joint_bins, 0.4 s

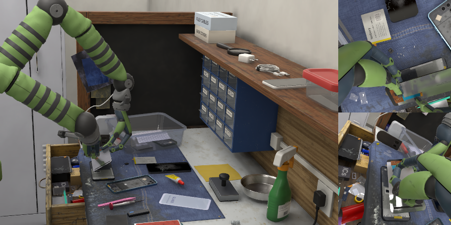R joints -70 79 -25 68 -102 -51 75, 343 474 47, -7 16 -98, -42 89 17, 0, tips 35 91 109, 29 120 143, 5 30 68. L joints 39 19 -24 108 7 46 -8, 306 594 69, -30 -65 -69, -45 -54 71, 0, tips 15 -34 146, 23 -48 144, 6 -48 144. Torso joints 472. Camera 1388 -748 759, -49 81 -30, 85 53 3

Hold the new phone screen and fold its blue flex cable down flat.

129 133 130 127 131 132 122 0 128 128 128 128 128 128 128 128 128 133 130 131 135 135 112 119 0 128 128 128 128 128 128 128 128 128 128
